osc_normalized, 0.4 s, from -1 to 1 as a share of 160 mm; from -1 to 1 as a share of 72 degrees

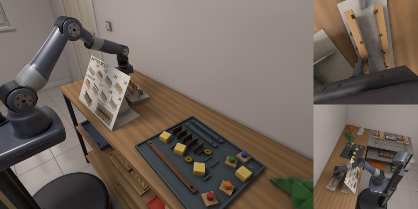R 635 84 75, 0 0 -100, 98 -19 0, 16. Base. Camera 68 -869 649, 55 61 -57, 74 -67 0

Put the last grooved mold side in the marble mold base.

[-0.002, 0.003, -0.026, 0.000, 0.000, 0.000, 0.84, 0.000, 0.000, 0.000]
